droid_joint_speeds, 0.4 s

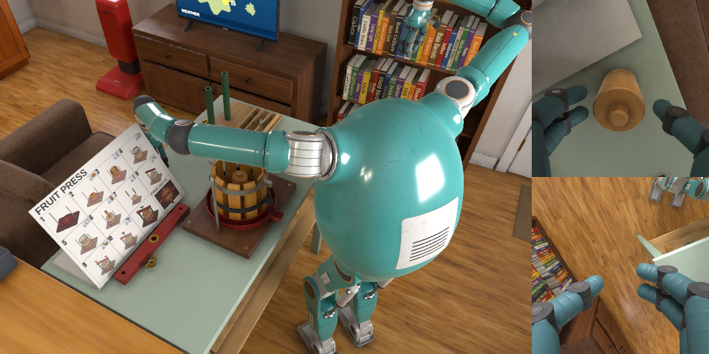R joints 117 100 -80 111 -63 103 114, 359 -360 366, 0 1 -100, -26 96 1, 32, tips 0 -25 146, 12 24 146, -12 25 147. L joints 74 67 -75 49 -81 75 2, 539 520 53, -1 -1 -100, 99 10 -1, 64, tips 0 41 145, 12 -40 147, -12 -40 147. Torso joints 474. Base. Camera -649 674 1129, 63 -31 -71, -44 -90 0

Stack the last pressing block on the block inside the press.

[0.00, 0.00, 0.00, 0.00, 0.00, 0.00, 0.00, 0.74, 0.000, 0.000, 0.000, 0.000, 0.000, 0.000, 0.000, 0.000, 0.000, 0.00, 0.00, 0.00, 0.01, 0.00, 0.00, 0.00, 0.61, 0.000, -0.022, -0.002, 0.000, 0.021, 0.000, 0.000, 0.021, 0.000, 0.000, 0.000, 0.000, 0.000]
